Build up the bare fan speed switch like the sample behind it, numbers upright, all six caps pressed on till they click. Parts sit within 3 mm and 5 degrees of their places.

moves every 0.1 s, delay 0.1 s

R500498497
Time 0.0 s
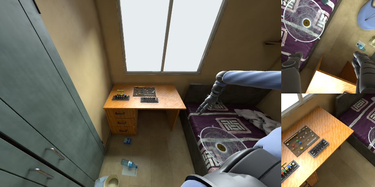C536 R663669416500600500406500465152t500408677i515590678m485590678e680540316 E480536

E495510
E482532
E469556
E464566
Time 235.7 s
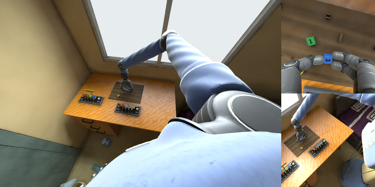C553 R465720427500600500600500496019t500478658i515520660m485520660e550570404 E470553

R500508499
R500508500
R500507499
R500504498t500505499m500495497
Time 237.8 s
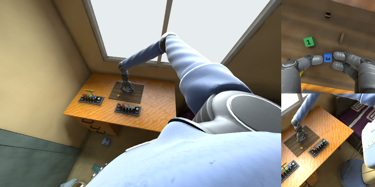C553 R465723427500600500600500495027t500474659i515524660m485524660e549572404 E470553

R494488504500514500500
R492490507500522500500i500501500
R490492508500528500500
R488494508500531500500
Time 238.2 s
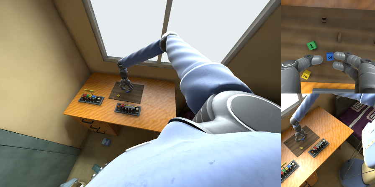C553 R463719429500600499597500474028t500474659i515524660m485524660e550572404 E470553

R488496509500532499500
R488496509501532499500e486510498
R489497509501532500500
R489498509501531500500
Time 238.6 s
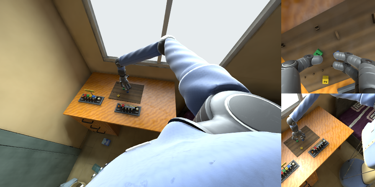C553 R458717433500600499573499432028t500474659i515525660m485525660e547576403 E470553

R490499508500529500500
R490499507500526500500
R493500505500521500500
R494499503501514500500
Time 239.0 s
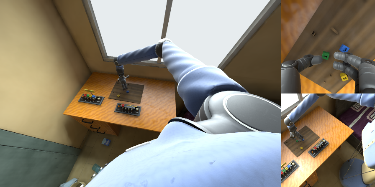C553 R453717437500600499536499407029t500474659i515525660m485525660e543581402 E470553

R496498501501507500500
hold
R500499499500501500500
hold
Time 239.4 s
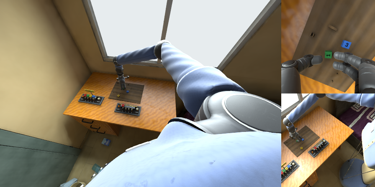C553 R452717439500600499523500403029t500474659i515525660m485525660e542583401 E470553

hold
hold
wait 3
R500502499
R500506498
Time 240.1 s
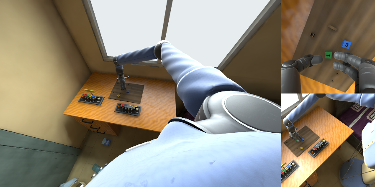C553 R452718439500600499522499403029t500474659i515525660m485525660e542583401 E470553

R500509498
R500511498501500500500
R500510498
R500508499
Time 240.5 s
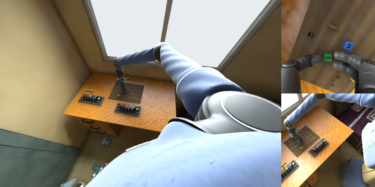C553 R452723438500600500522500403029t500474659i515525660m485525660e541586400 E470553

R500505499
R500502499
hold
R500499498
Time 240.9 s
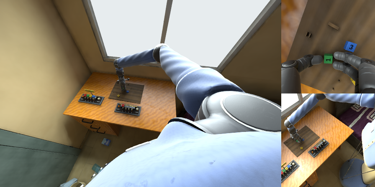C553 R452725439500600500522500403029t500474659i515525660m485525660e540588400 E470553

Rt500505500i500496500m500496500
Rt500506500i500495500m500495500
Ri500495500
Rt500499500i500495500m500499500
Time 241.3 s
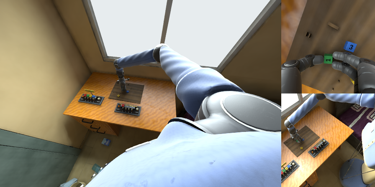C553 R452725438500600500522500403021t500478659i515521660m485521660e540588400 E470553

Rt500499499i500499499
Rt500502498i500498499m500497499
Rt500505497i500498498m500496498
Rt500504498i500498499m500497499
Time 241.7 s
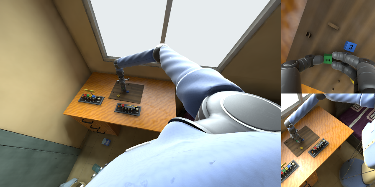C553 R452725439500600500522500403020t500477658i515520660m485520660e540588400 E470553

Rt500504499i500497499m500497499
hold
hold
R499496499i500496499m500496499
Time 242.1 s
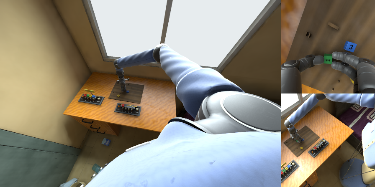C553 R452725438500600500522500403019t500478658i515520660m485520660e540588400 E470553

R500494498t500505498
R501490496
R502488492500501500500i500496498
R503486482500503500500m500496498
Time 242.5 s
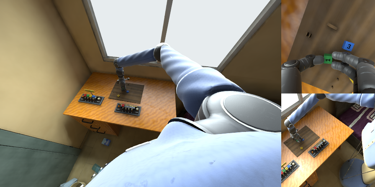C553 R452723438500600500522500402019t500478658i515520660m485520660e541587400 E470553

R505484471500504500500
R508483461500506500500m500495498e520495502
R510483454499508499500t500506497i500495498e521496501
R510483450499508499500e519499500
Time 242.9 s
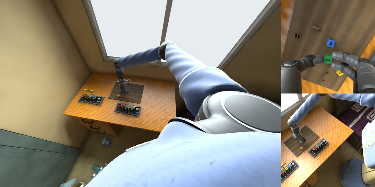C553 R455716424500600500514501401019t500478658i515519660m485519660e550584401 E470553

R510484449499508500500e518499500
R510484450499508500500
R510485450498508499500
R510487450498508499500
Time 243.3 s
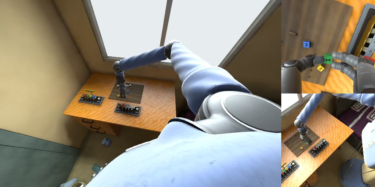C553 R460710402500600500502500400018t500478658i515519660m485519660e559583402 E470553

R510490450499508500500
R510492452499507500500e504494501
R509495455499507499500e497485504
R507499463498506499500e497495501
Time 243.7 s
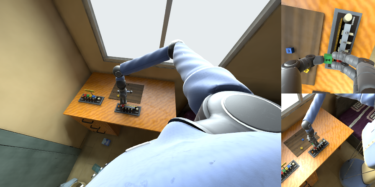C553 R464706382499600500490500400018t500478658i515519660m485519660e563582402 E470553

R506504472498504499500e501505499
R504507483499502500500
R502507491499501500500
R500503496
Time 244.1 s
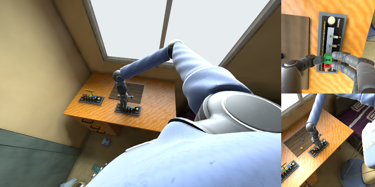C553 R467708371500600499485499401018t500478658i515519660m485519660e562582402 E470553

hold
hold
hold
hold
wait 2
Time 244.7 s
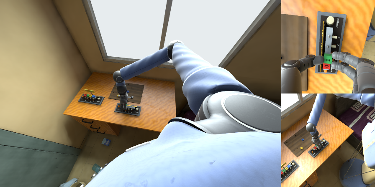C553 R467709371500600498485498401018t500478658i515519660m485519660e562583402 E470553

R500500500501500500500
R500502500502499500500
R500503499
R500502498
R499502499
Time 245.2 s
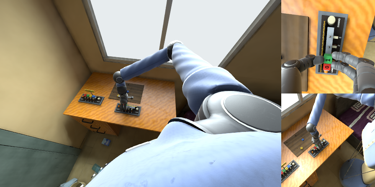C553 R467710371500600499485499401018t500478658i515519660m485519660e562583402 E470553

R499502499
R500502499
R500502498
hold
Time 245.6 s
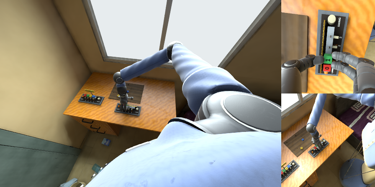C553 R467711371500600499485499401018t500478658i515519660m485519660e561584401 E470553

hold
hold
R500501499t500510495i500492496m500492496
R500503499t500516492i500487494m500487494
R500505499t500516491i500486493m500486493
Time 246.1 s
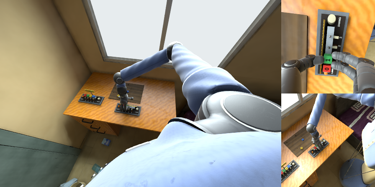C553 R467712371500600499485499401018t500479658i515519660m485519660e561585401 E470553

R500506499
R500508498
R500510499
R500511499t500516492
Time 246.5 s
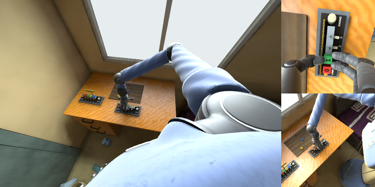C553 R467714372500600500486500401017t500479657i515519659m485519659e561586401 E470553

R500511499
R500508499
R500504499
R500499499
